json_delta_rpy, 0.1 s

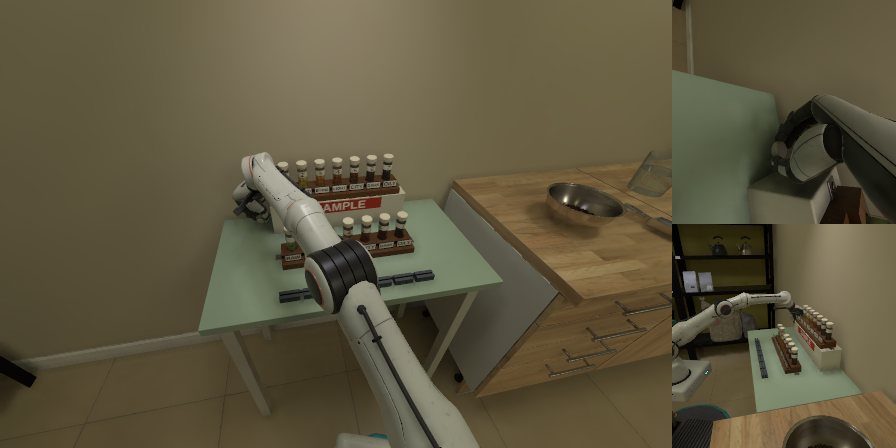R 753 543 40, 30 -16 -94, 45 89 0, 25, tips 22 44 176, 34 91 178, 9 90 178, -14 57 89, -30 57 80. Base. Head 7 38. Camera 28 170 614, 78 10 -62, 13 -99 0

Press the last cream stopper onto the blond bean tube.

{"arm": {"position": {"x": -6.1, "y": -2.1, "z": 21.4}, "rotation": {"roll": 0.0, "pitch": 0.0, "yaw": -2.7}, "grip": 0.08, "thumb": {"thumb_x": 0.0, "thumb_y": -1.5, "thumb_z": 1.0}, "ring": {"ring_x": 0.0, "ring_y": 0.5, "ring_z": -1.1}, "little": {"little_x": -0.3, "little_y": 0.4, "little_z": -1.4}}}
